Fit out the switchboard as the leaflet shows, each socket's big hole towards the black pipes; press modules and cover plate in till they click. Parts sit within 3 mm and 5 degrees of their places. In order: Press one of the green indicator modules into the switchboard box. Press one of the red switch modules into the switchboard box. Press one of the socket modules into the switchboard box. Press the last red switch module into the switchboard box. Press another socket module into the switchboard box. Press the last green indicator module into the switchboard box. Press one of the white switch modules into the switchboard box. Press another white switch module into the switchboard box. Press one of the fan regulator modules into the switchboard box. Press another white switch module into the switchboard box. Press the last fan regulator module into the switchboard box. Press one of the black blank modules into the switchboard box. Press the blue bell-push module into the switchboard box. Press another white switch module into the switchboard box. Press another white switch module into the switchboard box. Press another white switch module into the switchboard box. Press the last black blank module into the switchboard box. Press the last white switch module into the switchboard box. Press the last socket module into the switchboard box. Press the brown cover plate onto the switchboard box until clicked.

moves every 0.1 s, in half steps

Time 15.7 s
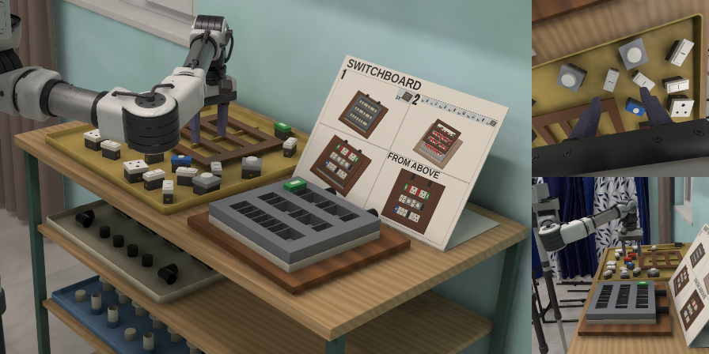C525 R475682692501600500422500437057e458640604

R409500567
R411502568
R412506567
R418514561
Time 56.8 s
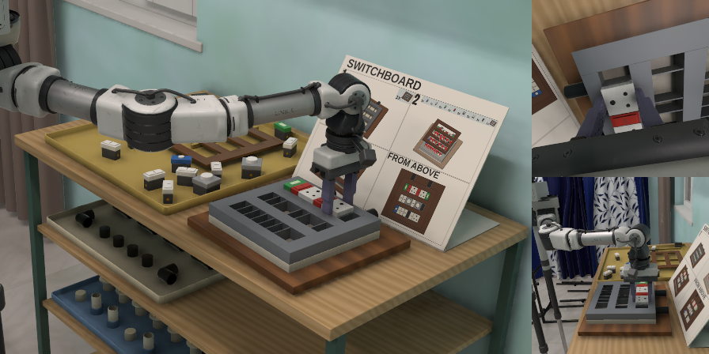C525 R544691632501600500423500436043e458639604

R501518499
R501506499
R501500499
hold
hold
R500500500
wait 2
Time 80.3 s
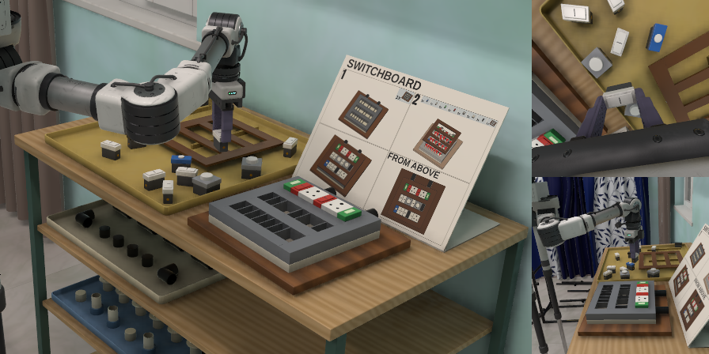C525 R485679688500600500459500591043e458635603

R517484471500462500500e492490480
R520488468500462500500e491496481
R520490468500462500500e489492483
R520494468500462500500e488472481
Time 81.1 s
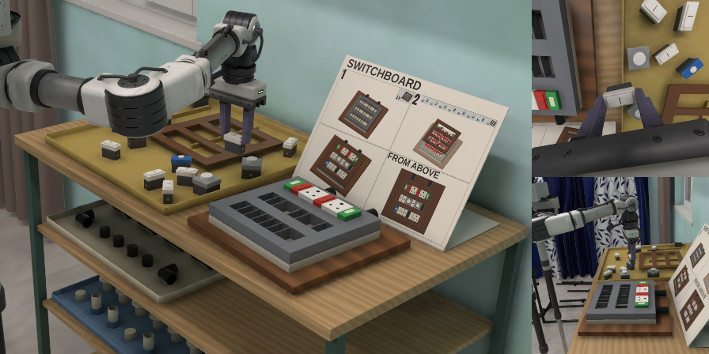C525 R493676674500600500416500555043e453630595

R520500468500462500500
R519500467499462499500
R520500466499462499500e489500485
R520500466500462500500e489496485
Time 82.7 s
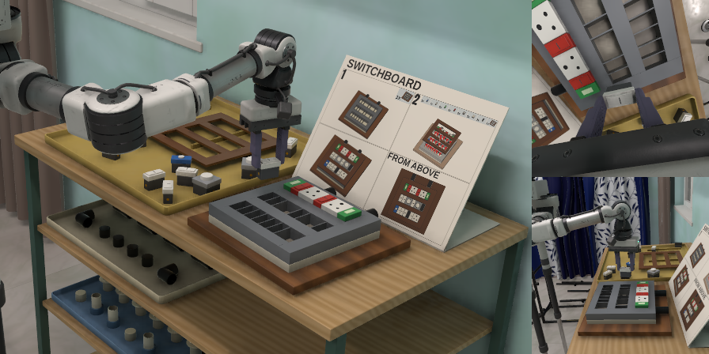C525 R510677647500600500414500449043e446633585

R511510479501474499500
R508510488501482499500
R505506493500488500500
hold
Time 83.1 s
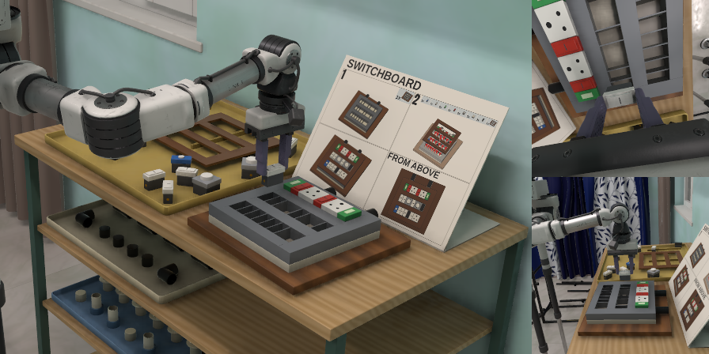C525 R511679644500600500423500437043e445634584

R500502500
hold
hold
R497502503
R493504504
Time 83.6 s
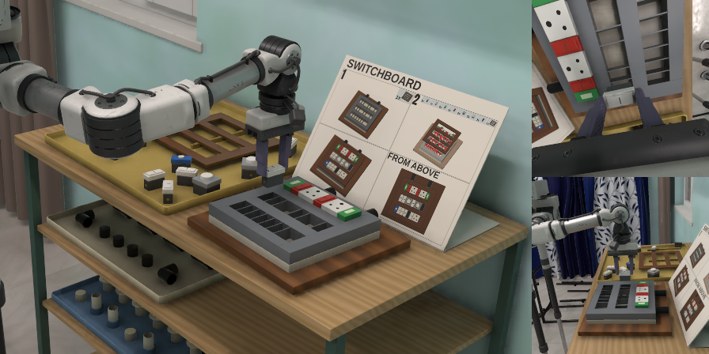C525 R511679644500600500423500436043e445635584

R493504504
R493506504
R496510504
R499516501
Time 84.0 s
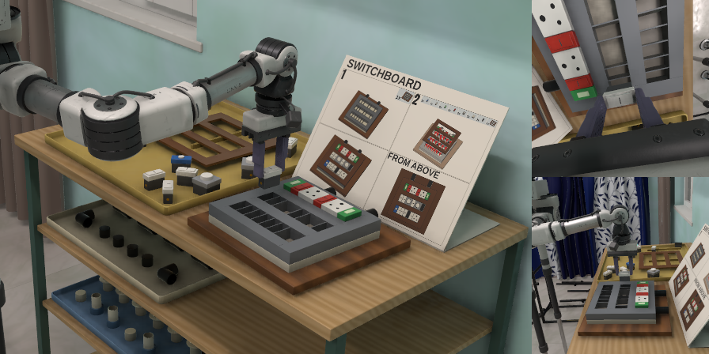C525 R510680645500600500423500436043e445636584

R500522500
R500526500
R500528500
R500530500
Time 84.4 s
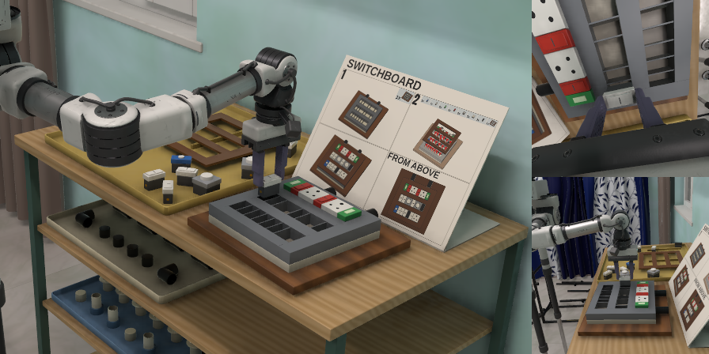C525 R510686645500600500423500436043e445639584

R500532500
R500536500
R500538500e496514498
R500536500e496512498
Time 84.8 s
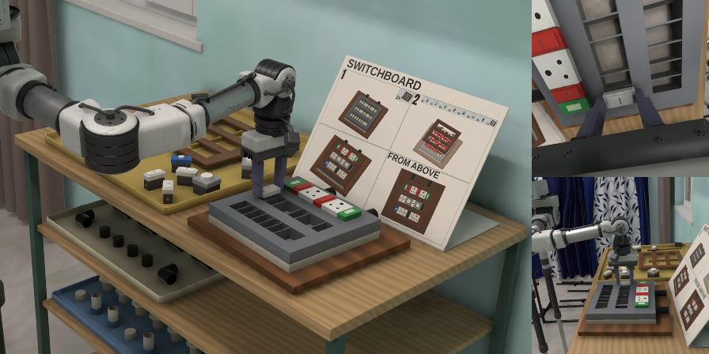C525 R510691645500600500423500436043e444641584

R501532501e500508500
R501522501e500508500
R501514501
R500504500
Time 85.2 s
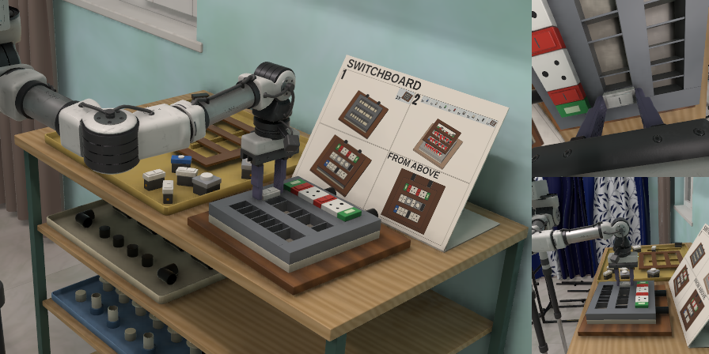C525 R510692645500600500423500436043e444641584

R500500500
hold
hold
R501500501500500500514
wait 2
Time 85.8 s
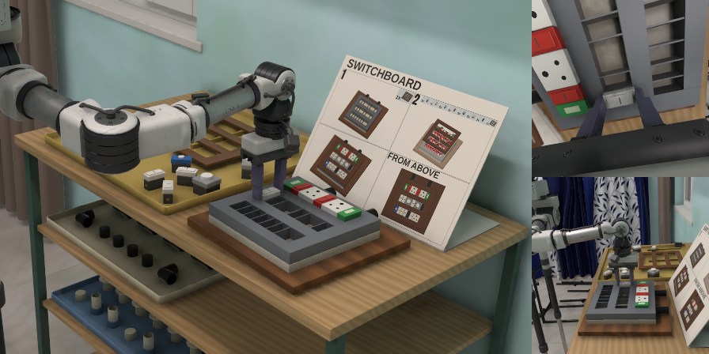C525 R510692645500600500423500436043e444641584

hold
R500500500
hold
R499496499
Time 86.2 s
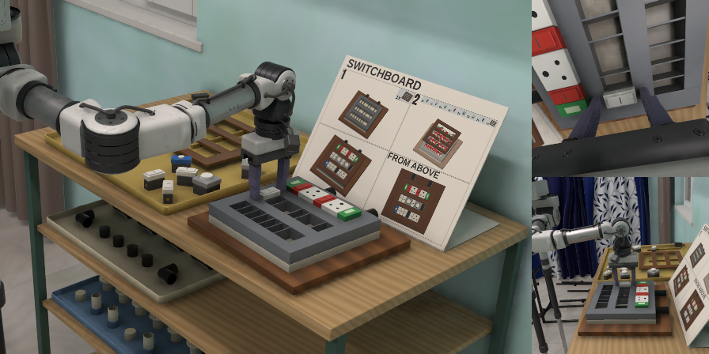C525 R510692645500600500423500436057e444641584

R500486500
R499474501
R493464504
R477462513
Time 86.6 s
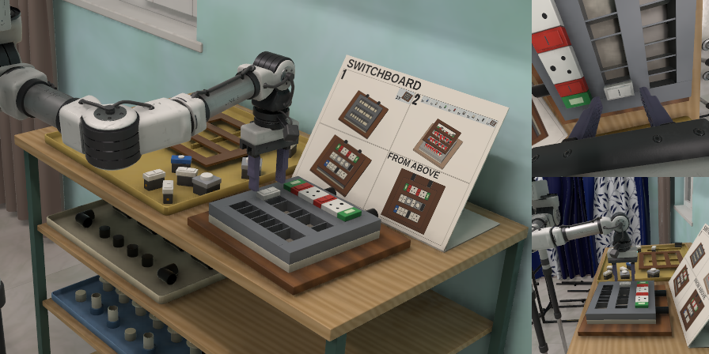C525 R509686646500600500423500436057e444639584

R455470525
R435480538e492494491
R419488547e491496490
R408494554e493498493
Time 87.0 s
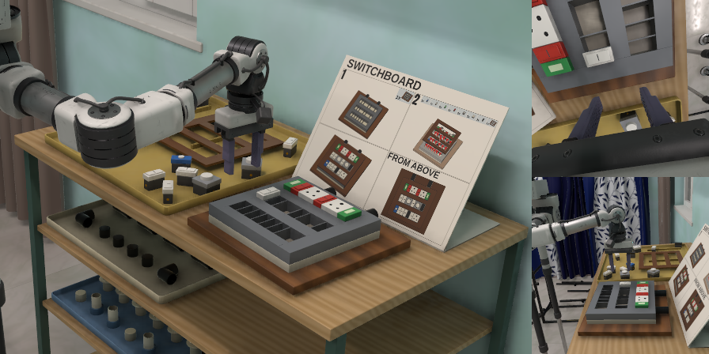C525 R494682654500600500423500436057e443638582

R404500555e496504496
R403500556500500500500e501484501
R401500558e506464503
R401500558e511472509
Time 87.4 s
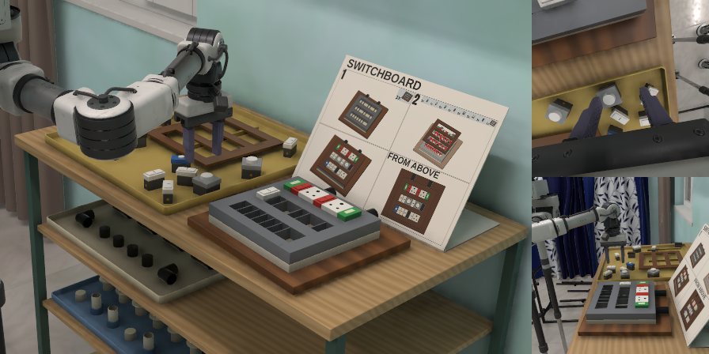C525 R473682666501600500423500436057e443634581

R404504558e519488521
R413508553
R421516547
R437526538501502501500
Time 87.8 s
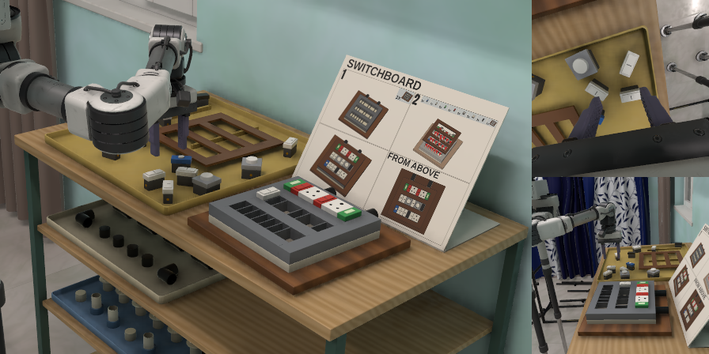C525 R456685676500600500423500436057e447633586

R455534528
R471536516
R487530506
R496520501
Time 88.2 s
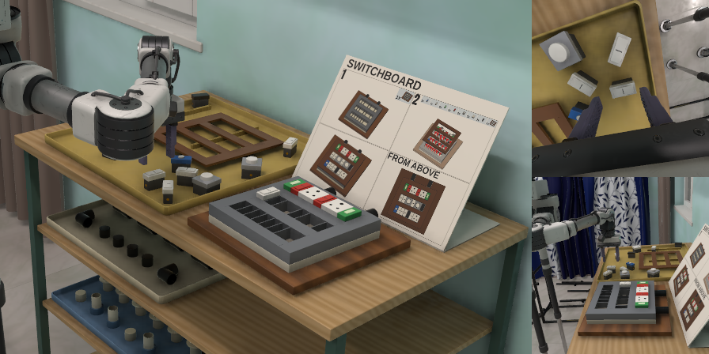C525 R450691679500600500422500437057e449637589

R500510500
hold
hold
hold
R499504501
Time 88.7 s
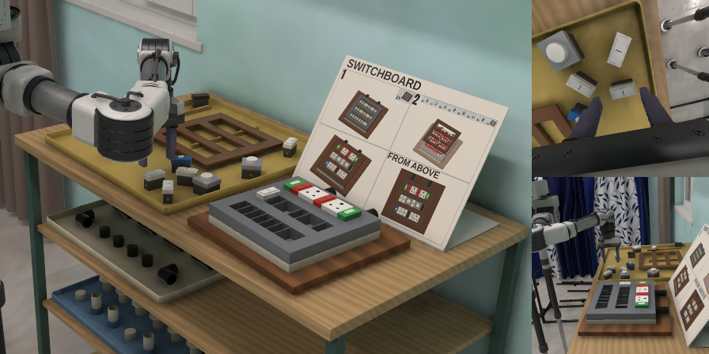C525 R450692679500600500422500437057e449638589

R497510500
R494518500500498500500
R494524500e499504499
R496530498
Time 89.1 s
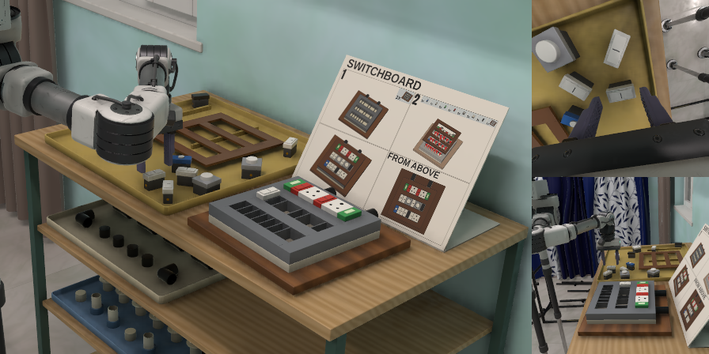C525 R449696679500600500423500436057e449639589

R499530499
R500524500
R500514500
R500506500
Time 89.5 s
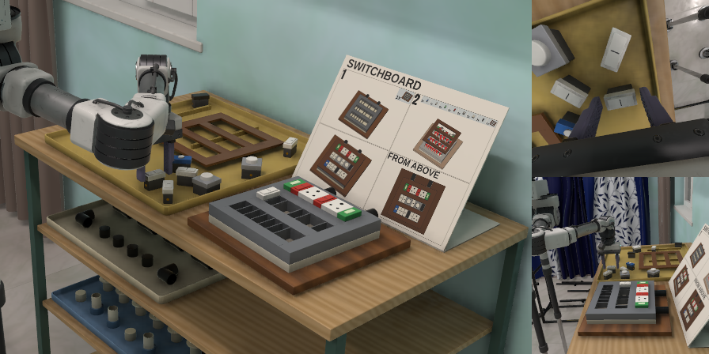C525 R449701679500600500423500436057e448642589

hold
hold
R500500500499500499460
R500500500499500499460
R500500500500500500460
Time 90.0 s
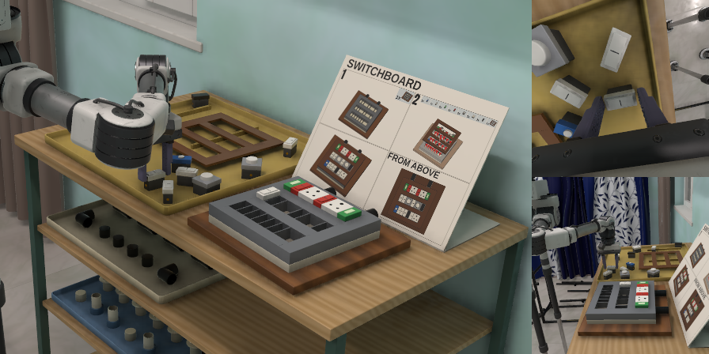C525 R449701679500600500423500436044e449641589

R500500500500500500460
R500500500500500500490
R500500500500500500490
R500494500500500500490
R500484500
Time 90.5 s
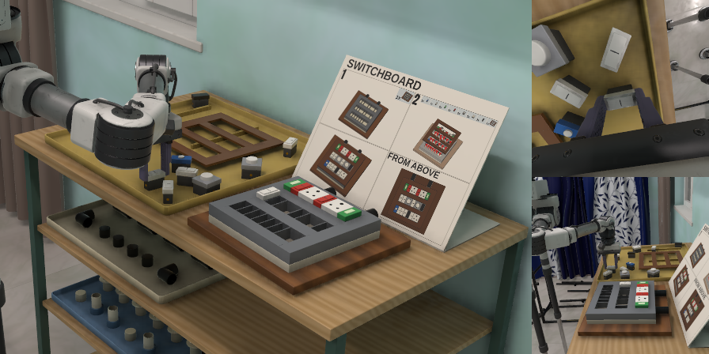C525 R449700679500600500423500436043e449641589

R500466500
R500444500
R503430497
R507428493
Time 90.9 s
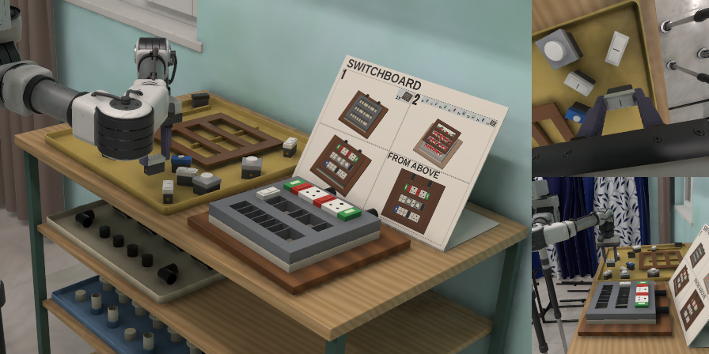C525 R449690679501600500423500436043e449637589

R520438487501500501500e492466488
R536450478
R552464468
R568474459
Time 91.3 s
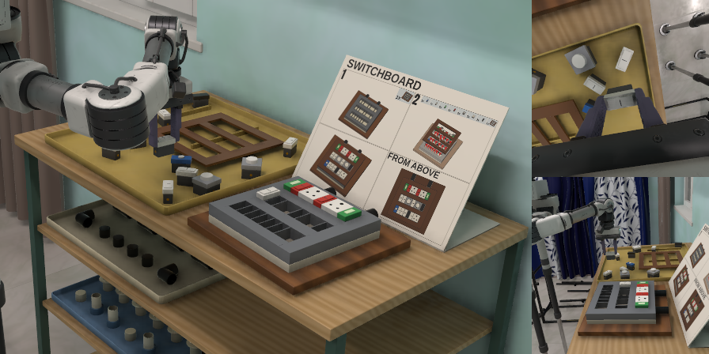C525 R456679674500600500423500436043e446631585

R582486450
R592494443e477500475
R596500442e481498479
R598500441e489498488
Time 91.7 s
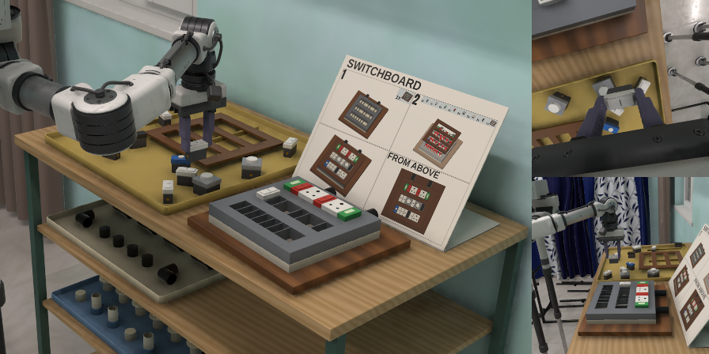C525 R475677663500600501423500436043e442632580

R598502441e495502494
R599502439e500500500
R598502441e504498504
R596502442e509494510
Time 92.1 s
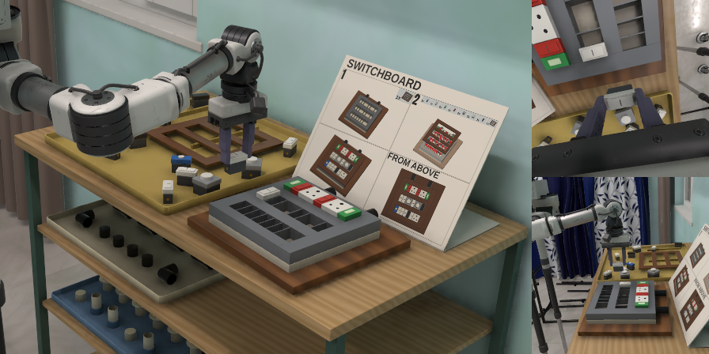C525 R496677651500600501423500436043e441632580

R589506446e515498513
R576510455500500500500e516502515
R555512469e514502512
R536514480499500499500
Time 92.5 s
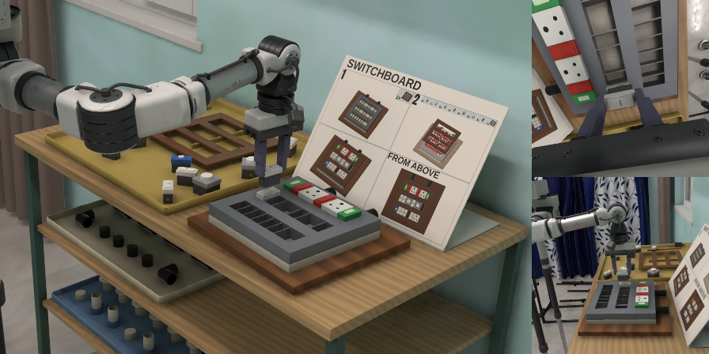C525 R512679641499600501423500436043e444632583

R519510491
R506506497
hold
hold
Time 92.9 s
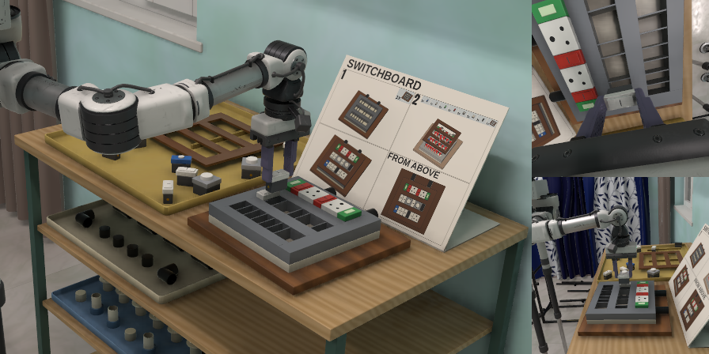C525 R514680640500600500423500436043e445632583

R499508501
R500516503
R501524501
R500526500
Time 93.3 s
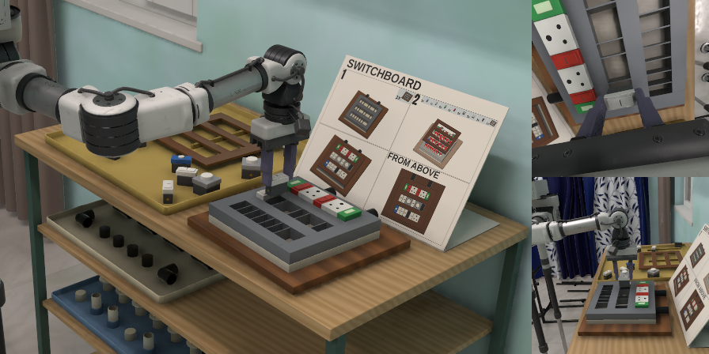C525 R514683640500600500423500436043e445634583

R500528500
R500530500
R500532500
R500534500e500510500
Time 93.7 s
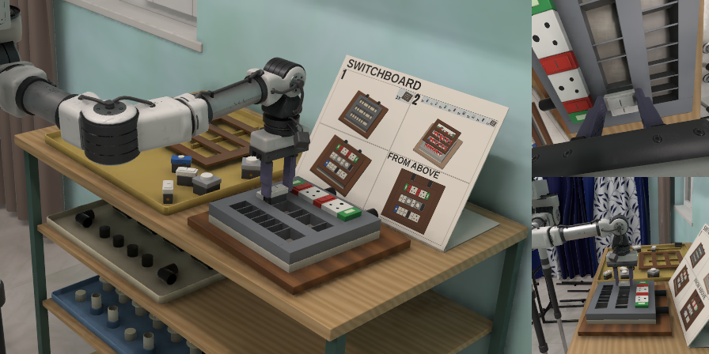C525 R514689640500600500423500436043e444637583

R501538501
R501538501
R501534501
R501524501
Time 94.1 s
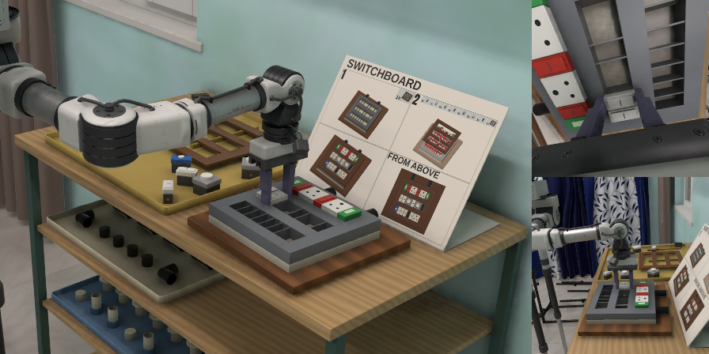C525 R514692640501600500423501436043e444639583

R500514503
R500504503
R500502503
hold
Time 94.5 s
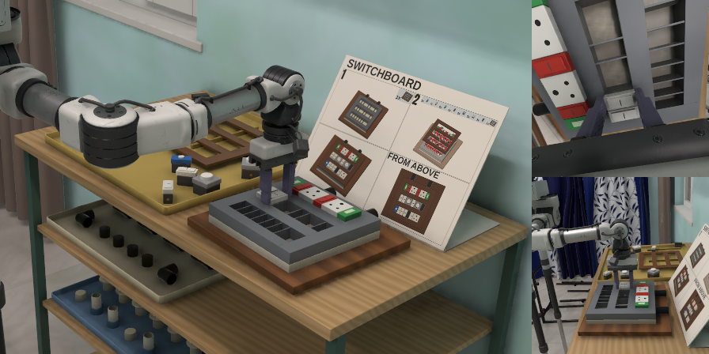C525 R514692640501600500423500436043e444639583

hold
R501502501501500501514
hold
hold
hold
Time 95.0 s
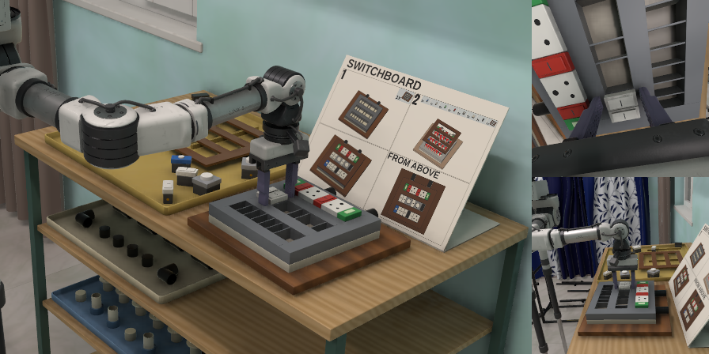C525 R514692640500600500423500436057e444639583

hold
hold
R500494500
R500484500
R499474501
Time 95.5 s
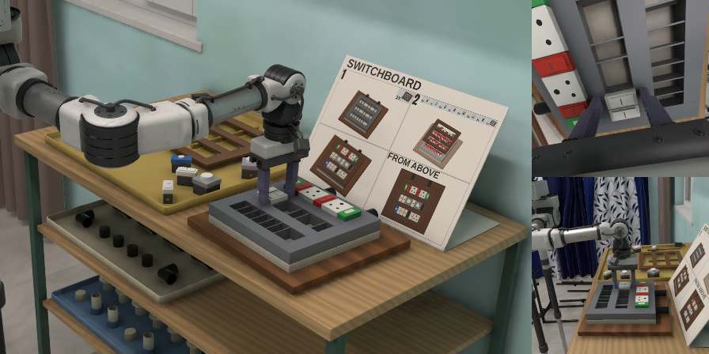C525 R514691640500600500423500436057e444638583

R497464508500498500500
R495464524500492500500
R492472542500484500500e515478516
R487480563500476500500
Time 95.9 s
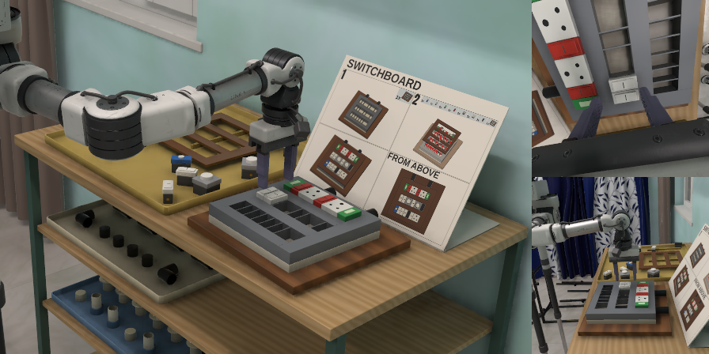C525 R513684645500600500427500432057e446635585

R483488583500468500500
R481494595500464500500
R480498600500462500500
R478500601500462500500e536494554
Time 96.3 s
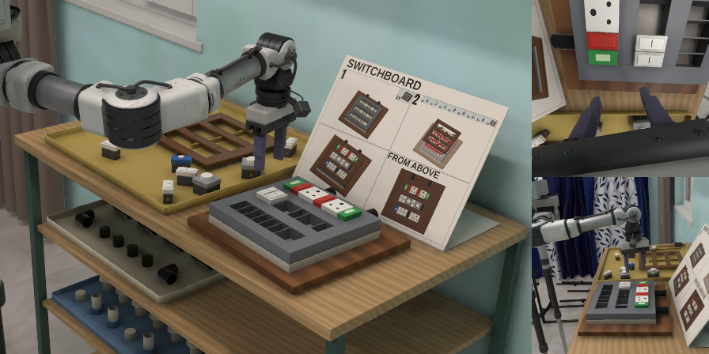C525 R509682664500600500446500416057e453634594

R478500601500462500500e534490558
R480502600500462500500
R481504598500462500500
R480512591500466500500
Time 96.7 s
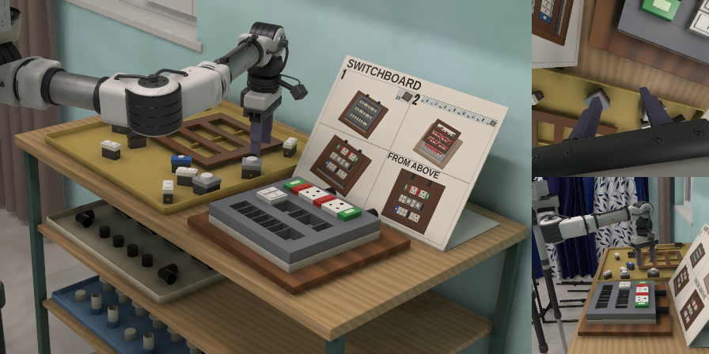C525 R505683684500600499471499404057e460633607

R482518581501470499500
R487526563501472499500e515508543
R491534543500476500500
R495536527500482500500
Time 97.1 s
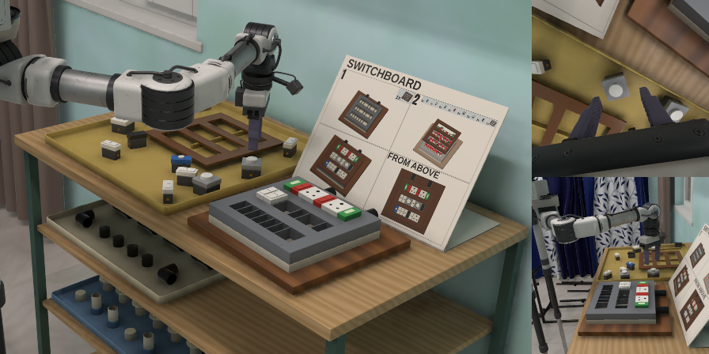C525 R502688698500600499492499400057e464635617

R498530513501488501500
R500518503
R500508500501498499500
hold
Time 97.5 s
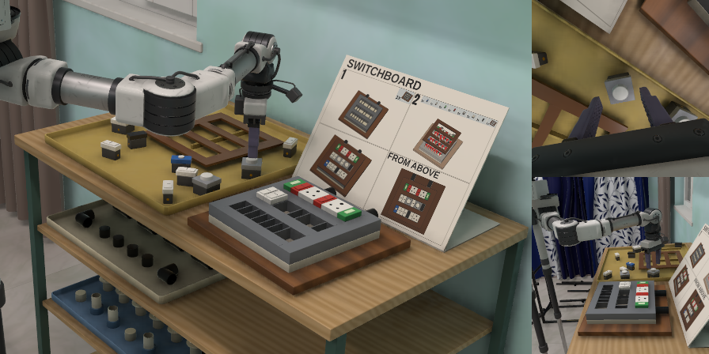C525 R502692700500600500497500400057e464638618

hold
R499506499
R499516499
R500530500500502500500
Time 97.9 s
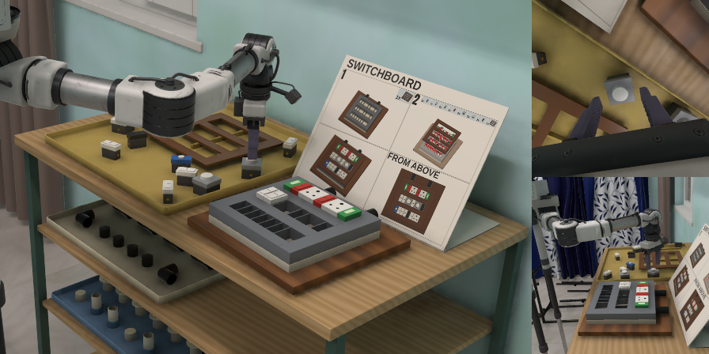C525 R502694700500600500497500400057e464639618

R500536500500504500500
R500532500
R500522500
R500510500
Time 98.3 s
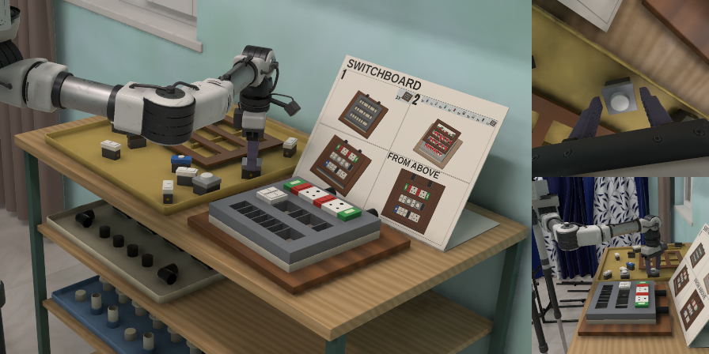C525 R502700700500600500496500400057e464642618

hold
R500500500
R500500500500500500460e501492501
R500500500500500500460
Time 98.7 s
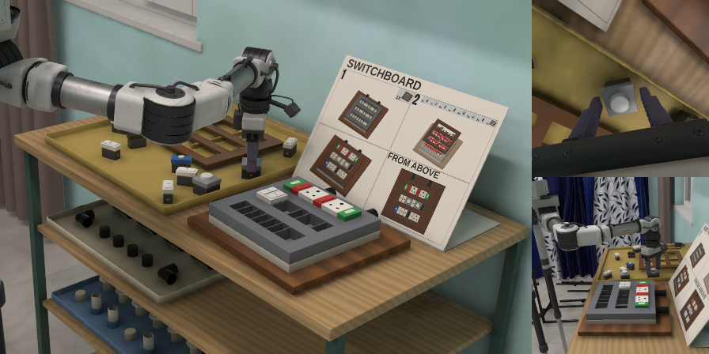C525 R502700700500600500496500400057e464642618

R500500500500500500460
hold
R500500500500500500460
R500500500500500500490
R500494500500500500490
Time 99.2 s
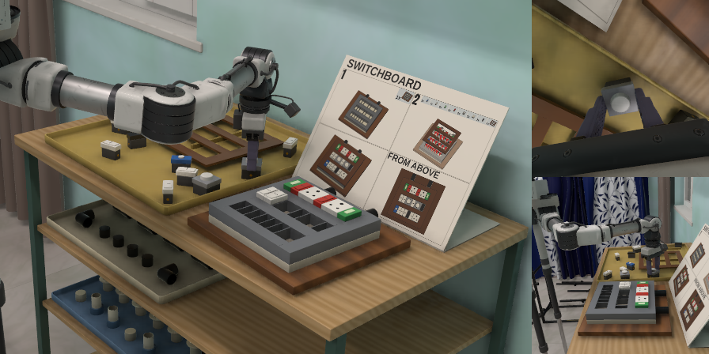C525 R502700700500600500496500400043e464641618

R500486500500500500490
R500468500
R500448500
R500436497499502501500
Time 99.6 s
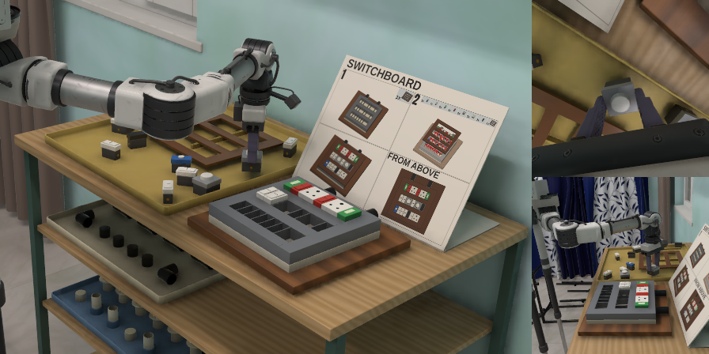C525 R502694700500600500496500400043e464639618

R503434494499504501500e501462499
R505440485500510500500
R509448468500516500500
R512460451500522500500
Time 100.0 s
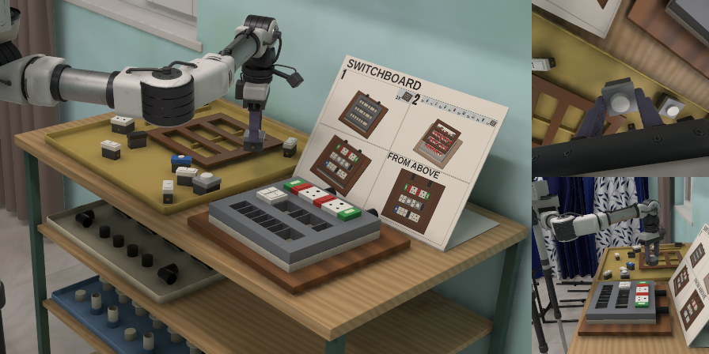C525 R503681696500600500489500401043e463632616

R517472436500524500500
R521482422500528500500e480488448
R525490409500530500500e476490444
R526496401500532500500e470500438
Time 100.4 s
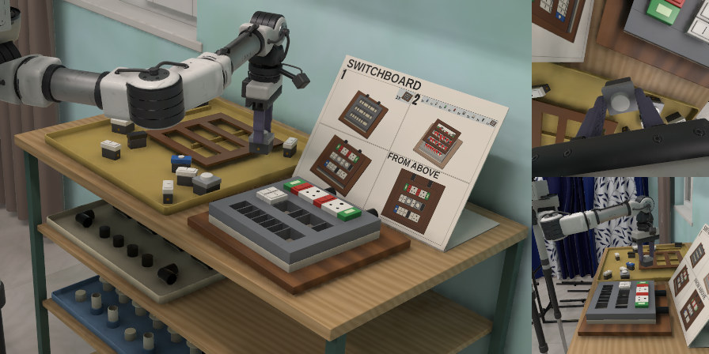C525 R507677681501600500469500405043e459630605

R527500396499534501500e469506439
R528498394500536500500
R529502392500536500500
R529502392500536500500
